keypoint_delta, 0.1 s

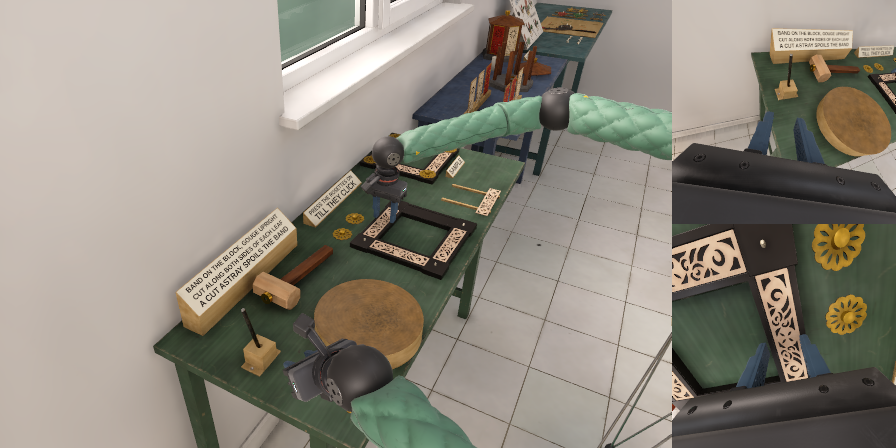R 139 871 1291, 0 100 0, -85 0 52, 43. L -64 695 590, -44 61 65, 83 0 56, 30. Base. Camera 1688, 0 57 82, 100 1 0

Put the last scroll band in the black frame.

R538486513503500498495500503 L500500500 B500500500
